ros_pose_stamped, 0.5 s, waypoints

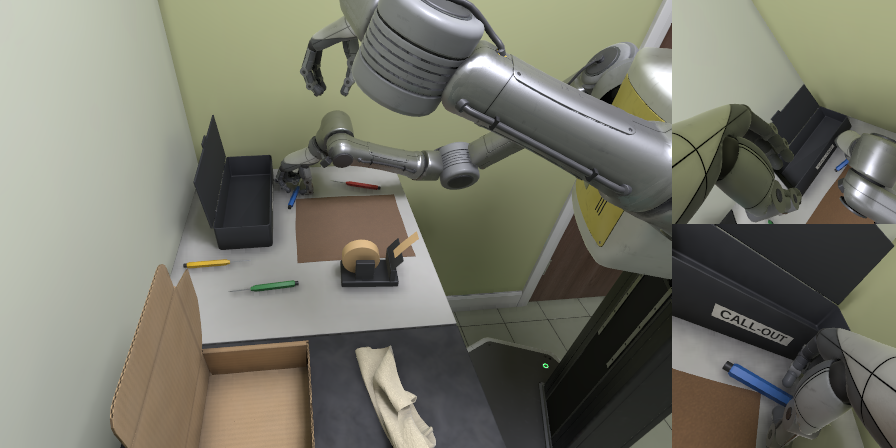R 770 -180 804, 3 0 -100, 100 4 3, 14, tips 16 30 122, 18 72 124, 7 47 80, -11 44 71. L 634 -83 1159, 0 0 -100, -100 0 0, 32, tips 15 -27 134, 25 -75 135, 6 -75 135, -11 -75 131. Base. Camera 420 674 1464, 20 -74 -65, -96 -27 1
right_pose: {position: {x: 0.7697, y: -0.1802, z: 0.8037}, orientation: {x: 0.693, y: 0.720, z: 0.011, w: 0.011}}
right_gripper: {position: 0.0136}
right_thumb: {thumb_x: 0.0162, thumb_y: 0.0295, thumb_z: 0.1221}
right_index: {index_x: 0.0180, index_y: 0.0718, index_z: 0.1239}
right_middle: {middle_x: 0.0066, middle_y: 0.0468, middle_z: 0.0800}
right_ring: {ring_x: -0.0110, ring_y: 0.0436, ring_z: 0.0714}
left_pose: {position: {x: 0.6343, y: -0.0833, z: 1.1594}, orientation: {x: 0.707, y: -0.707, z: -0.001, w: 0.000}}
left_gripper: {position: 0.0319}
left_thumb: {thumb_x: 0.0147, thumb_y: -0.0267, thumb_z: 0.1339}
left_index: {index_x: 0.0248, index_y: -0.0749, index_z: 0.1354}
left_middle: {middle_x: 0.0063, middle_y: -0.0748, middle_z: 0.1353}
left_ring: {ring_x: -0.0112, ring_y: -0.0754, ring_z: 0.1313}
base: {forward: 0.0000, left: 0.0000, turn_left: 0.000}

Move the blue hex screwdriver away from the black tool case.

right_pose: {position: {x: 0.7695, y: -0.1797, z: 0.8027}, orientation: {x: 0.693, y: 0.720, z: 0.012, w: 0.012}}
right_gripper: {position: 0.0067}
right_thumb: {thumb_x: 0.0172, thumb_y: 0.0344, thumb_z: 0.1221}
right_index: {index_x: 0.0189, index_y: 0.0668, index_z: 0.1239}
right_middle: {middle_x: 0.0065, middle_y: 0.0473, middle_z: 0.0801}
right_ring: {ring_x: -0.0110, ring_y: 0.0436, ring_z: 0.0718}
left_pose: {position: {x: 0.6336, y: -0.0833, z: 1.1599}, orientation: {x: 0.707, y: -0.707, z: -0.002, w: 0.000}}
left_thumb: {thumb_x: 0.0144, thumb_y: -0.0259, thumb_z: 0.1340}
left_index: {index_x: 0.0247, index_y: -0.0750, index_z: 0.1354}
left_middle: {middle_x: 0.0063, middle_y: -0.0747, middle_z: 0.1353}
left_ring: {ring_x: -0.0112, ring_y: -0.0757, ring_z: 0.1313}
base: {forward: -0.0001, left: 0.0001, turn_left: 0.000}
